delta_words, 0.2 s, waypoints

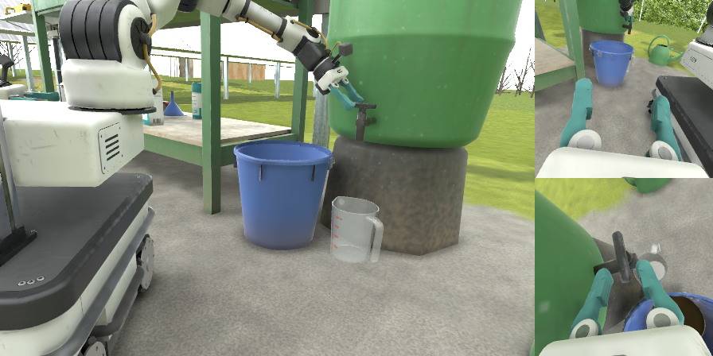R 211 46 836, 63 71 -32, -63 22 -75, 30. L -567 73 871, 100 7 -1, -2 14 -99, 72. Camera 453, 1 29 96, 100 -4 0

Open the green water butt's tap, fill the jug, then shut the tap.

R right 3 down 6 near 1 tipaway 0 L right 0 tipaway 0
